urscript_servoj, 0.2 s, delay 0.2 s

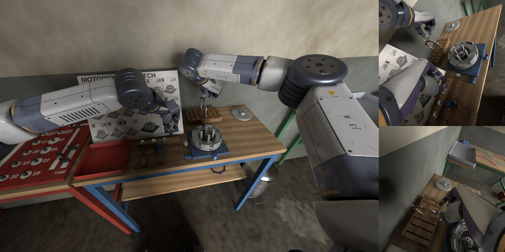R joints 108 22 -105 74 -111 102 -37, 689 -205 998, 38 3 -93, 1 -100 -3, 4, tips 15 33 124, 15 61 126, 6 44 75, -10 40 66, -22 39 59. L joints 96 29 -82 109 75 -69 42, 510 -18 977, 0 -1 -100, -74 67 0, 2, tips 15 -34 125, 16 -59 126, 7 -44 74, -10 -40 66, -22 -39 60. Torso joints 587. Base. Camera 133 -15 1307, 75 -13 -65, -18 -98 0
servoj([1.8865, 0.3906, -1.8261, 1.2965, -1.9291, 1.7754, -0.6435]) # right
rq_move(244) # right
set_thumb([0.015, 0.033, 0.124]) # right
set_index([0.015, 0.061, 0.126]) # right
set_middle([0.006, 0.044, 0.075]) # right
set_ring([-0.010, 0.040, 0.066]) # right
set_little([-0.022, 0.039, 0.059]) # right
servoj([1.6778, 0.5122, -1.4387, 1.9102, 1.3048, -1.2078, 0.7308]) # left
rq_move(249) # left
set_thumb([0.015, -0.034, 0.125]) # left
set_index([0.016, -0.059, 0.126]) # left
set_middle([0.007, -0.044, 0.074]) # left
set_ring([-0.010, -0.040, 0.066]) # left
set_little([-0.022, -0.039, 0.060]) # left
set_torso([0.587])
set_base([0.000, 0.000, 0.0000])

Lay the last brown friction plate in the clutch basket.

servoj([1.8784, 0.3487, -1.8496, 1.2643, -1.9498, 1.7891, -0.6441]) # right
rq_move(245) # right
set_thumb([0.015, 0.033, 0.125]) # right
set_index([0.016, 0.061, 0.126]) # right
set_ring([-0.010, 0.040, 0.067]) # right
set_little([-0.021, 0.039, 0.060]) # right
servoj([1.6776, 0.5129, -1.4387, 1.9101, 1.3051, -1.2074, 0.7300]) # left
rq_move(250) # left
set_index([0.016, -0.059, 0.125]) # left
set_little([-0.021, -0.039, 0.060]) # left
